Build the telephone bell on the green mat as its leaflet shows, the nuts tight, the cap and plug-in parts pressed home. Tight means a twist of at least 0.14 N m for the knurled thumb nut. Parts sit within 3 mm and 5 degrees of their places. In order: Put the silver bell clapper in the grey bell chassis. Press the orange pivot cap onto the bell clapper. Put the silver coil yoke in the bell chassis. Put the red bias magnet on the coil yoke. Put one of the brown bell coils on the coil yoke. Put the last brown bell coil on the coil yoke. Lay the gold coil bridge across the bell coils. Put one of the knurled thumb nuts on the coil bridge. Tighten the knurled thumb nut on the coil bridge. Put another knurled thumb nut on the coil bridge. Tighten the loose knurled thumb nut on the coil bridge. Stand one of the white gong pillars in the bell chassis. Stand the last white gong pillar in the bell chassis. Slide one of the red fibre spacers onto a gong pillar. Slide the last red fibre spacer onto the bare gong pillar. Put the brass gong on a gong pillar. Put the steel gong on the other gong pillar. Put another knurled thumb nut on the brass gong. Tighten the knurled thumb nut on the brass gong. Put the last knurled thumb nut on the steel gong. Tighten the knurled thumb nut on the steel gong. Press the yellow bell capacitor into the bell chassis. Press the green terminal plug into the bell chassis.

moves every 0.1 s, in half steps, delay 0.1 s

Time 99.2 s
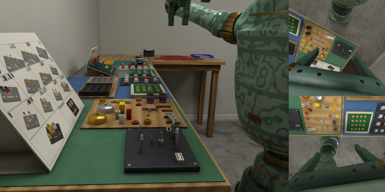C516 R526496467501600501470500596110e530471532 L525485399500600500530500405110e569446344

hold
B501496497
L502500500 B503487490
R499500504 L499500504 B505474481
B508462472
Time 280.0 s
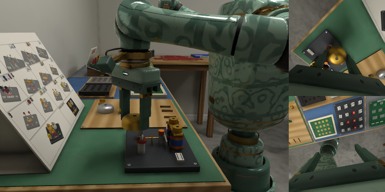C516 R518496533501600500494500600110e538471595 L492553365500600500434500575057e561506342

L508524487500496500500
L504514497
L502506500
hold
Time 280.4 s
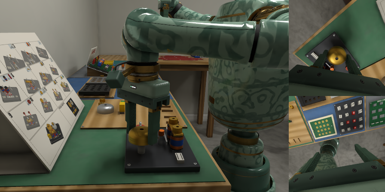C516 R518497533501600500494500600110e538471595 L495558360500600500431500572057e565506341

hold
hold
L500500500
L502504500
L502508500
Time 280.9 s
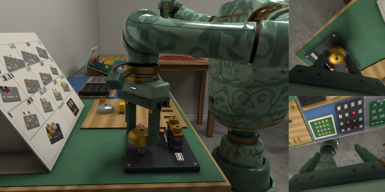C516 R518497533501600500494500600110e538471595 L495559360500600500431500573057e565507341

L500510500
L500514502
L500516502
L502514500
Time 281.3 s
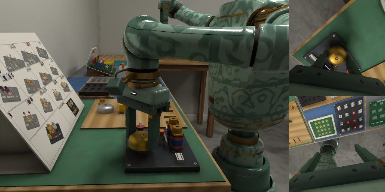C516 R518497533501600500494500600110e538471595 L495562360500600500431500573057e565508341

L502510500
hold
hold
hold
L500500500500500498510
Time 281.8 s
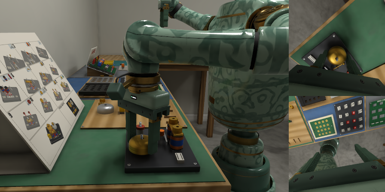C516 R518497533501600500494500600110e538471595 L495563360500600500431500572057e565508341

L500500500500500498508
hold
hold
L502490500
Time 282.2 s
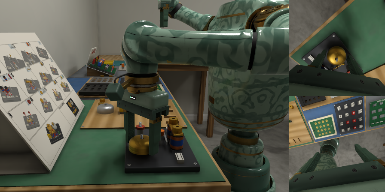C516 R518497533501600500494500600110e538471595 L495563360501600500431501573065e564508341

L502476500
L499460504
L495448511
L490452528
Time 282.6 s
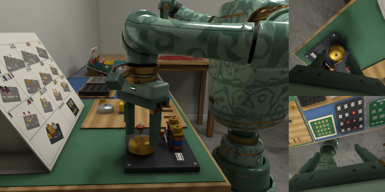C516 R518496533501600500494500600110e538471595 L495555361500600500431500572065e564506341

L479472551
L468490571500500500505
L462498586
L460500590
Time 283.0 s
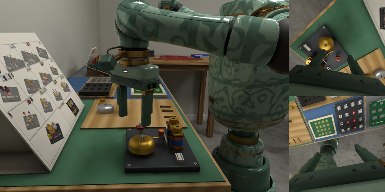C516 R518497533501600500494500600110e538471595 L489552373500600500431500572070e557506344

L461500592
L461500592
L461498592
L461498592
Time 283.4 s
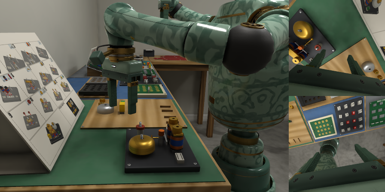C516 R518496533501600500494500600110e538471595 L481552393501600500431501572070e542509353

L461500592
L459500593e440492563
L459498593e443490569
L460500590500500502500
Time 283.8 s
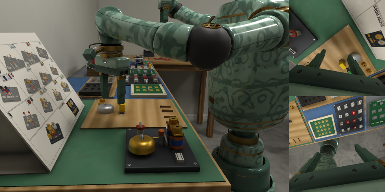C516 R518497533501600500494500600110e538471595 L470552416501600500431501572070e525508370

L464508586
L470516571e466496561
L480522545
L489520524
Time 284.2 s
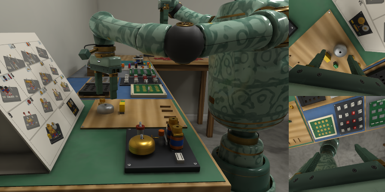C516 R518497533501600500494500600110e538471595 L464554430500600499431501572070e518508382

L497512510
L499504504
hold
hold
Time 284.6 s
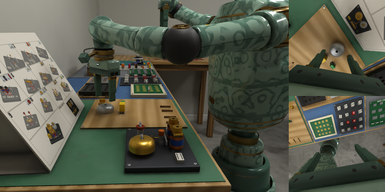C516 R518497533501600500494500600110e538471595 L463557433500600500431500572070e517509385

hold
L502514498
L502528500
L502540500
L500542500
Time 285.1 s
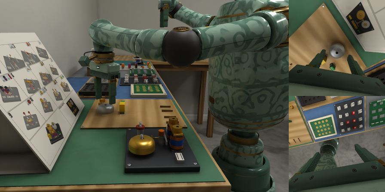C516 R518497533501600500494500600110e538471595 L463560432500600500431500572070e518511385

L502534500
L500520500
L500508500
L502502500
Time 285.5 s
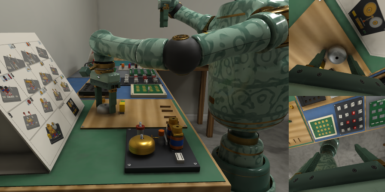C516 R518497533501600500494500600110e538471595 L463567432500600500431500572070e518515386

hold
L500498500500500500482
L500498500
hold
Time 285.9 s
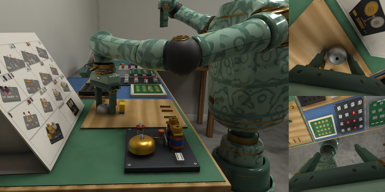C516 R518497533501600500494500600110e538471595 L463568432500600500431500572065e518515386

hold
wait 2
L502484500
L502464498
L503444495500498500500
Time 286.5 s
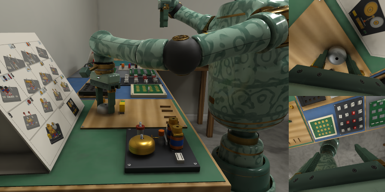C516 R518497533501600500494500600110e538471595 L463567432500600500431500572057e518515386

L508434487
L521440465500494500500
L534458443500490500500
L544478425500486500500
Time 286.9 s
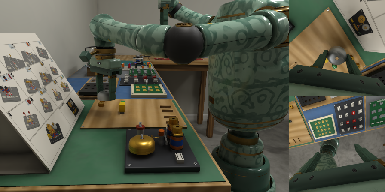C516 R518497533501600500494500600110e538471595 L465554429499600500429500571057e519507381

L550492414500484498500
L554500410500484498500
L554500410500484498500
L554500410500482498500
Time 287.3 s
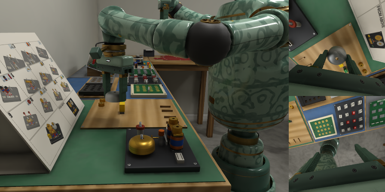C516 R518497533501600500494500600110e538471595 L477552409499600500421500561057e533507360

L554500410500484498500
L552500410500484500500
L550502412500484500500
L544512423500486498500
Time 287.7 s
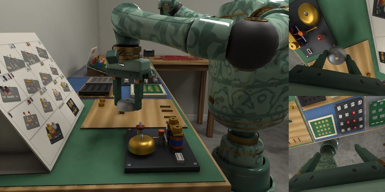C516 R518497533501600500494500600110e538471595 L488552389499600500414499551057e549506348

L536524440500488498500
L521526465
L510522484
L504516497
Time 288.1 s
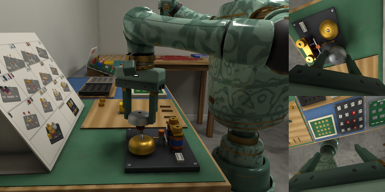C516 R518496533501600500494500600110e538471595 L494556379500600500411500545057e557507344

L500508500
hold
hold
hold
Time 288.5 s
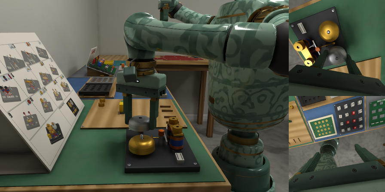C516 R518497533501600500494500600110e538471595 L494558378500600500411500545057e557507344

L502502500500498500500
L502504500
L500508500
L500510502
L500514502
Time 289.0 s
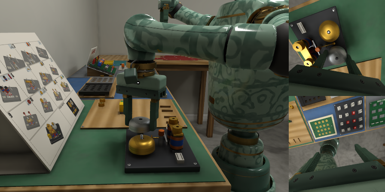C516 R518496533501600500494500600110e538471595 L494559378500600500410500544057e558508344

L500516500
L502514500
L502508500
hold
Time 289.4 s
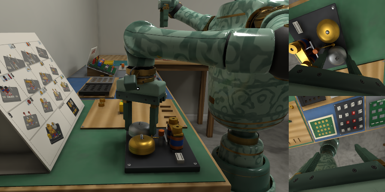C516 R518497533501600500494500600110e538471595 L494563378500600500410500545057e558509344

L500500500
hold
hold
L502500500498500500510
L502500500498500500508
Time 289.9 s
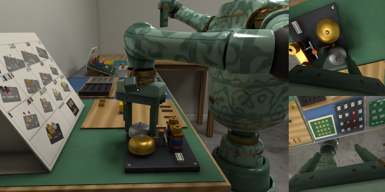C516 R518497533501600500494500600110e538471595 L494563378500600499410500545067e558509344

L500498500500500500500
L500498500
L500496500
L500484500
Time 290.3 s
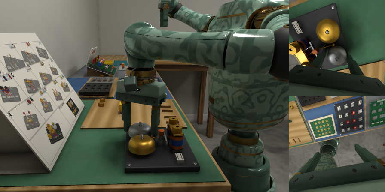C516 R518497533501600500494500600110e538471595 L494563378500600499410500545065e558509344

L500468502
L499452504500498500500
L496446513500494500500
L483462535500484500500
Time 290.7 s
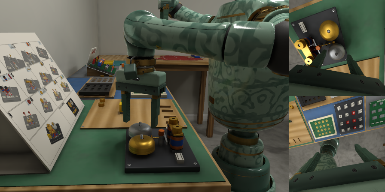C516 R518496533501600500494500600110e538471595 L494555379500600499410500543065e557507344

L470484557500472500469
L460494574500462500500
L454498585500456500500
L452500590500454500500
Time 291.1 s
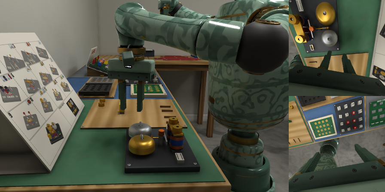C516 R518497533501600500494500600110e538471595 L487552392500600499402500522034e547508349

L452500590500454500500
L452500590500454502500e435506566
L452498590500456502500e439494567
L454498589500456500500e443486571
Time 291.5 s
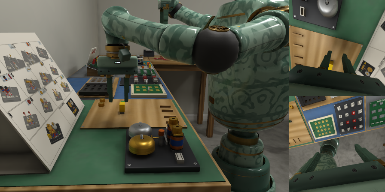C516 R518497533501600501494500600110e538471595 L475552414500600499401500483034e528509367

L452498590500454502500e448490576
L452500590502454502500e451488582
L452502590502454502500e456488587
L454506585500456502500e462494590
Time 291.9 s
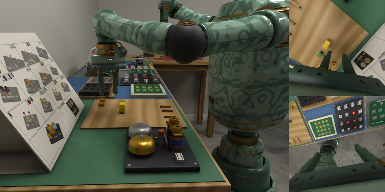C516 R518497533501600501494500600110e538471595 L464552433500600499413500450034e517506385

L459512579500460502500e472492585
L469518555500472502500
L482522533500484502500
L492518515502492502500
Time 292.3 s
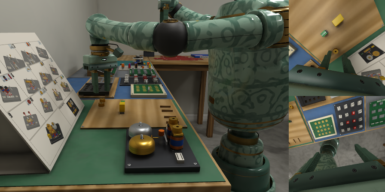C516 R518497533501600500494500600110e538471595 L457555446500600498426499433034e513505399

L495508507502496502500
hold
L502500500500500500500
hold
hold
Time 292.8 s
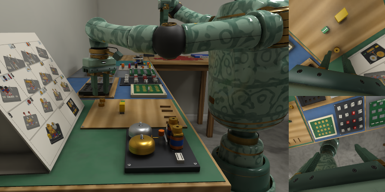C516 R518497533501600500494500600110e538471595 L457557447500600499428499431034e512507401

L500512498
L500526498
L502538500
L502540500
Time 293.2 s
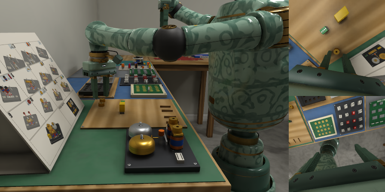C516 R518497533501600500494500600110e538471595 L457562447500600499428499431034e513510402

L502532500
L500518500
L500508500
hold
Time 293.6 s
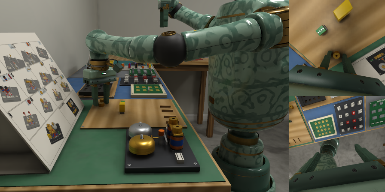C516 R518497533501600500494500600110e538471595 L457567447500600499428499431034e513513402

hold
L502498500500498500482
hold
hold
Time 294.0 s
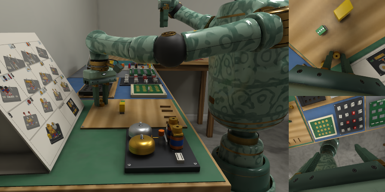C516 R518497533501600500494500600110e538471595 L457567447500600499428499430021e513513402

hold
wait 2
L503482493
L508462483500498500500
L520442459500494500500
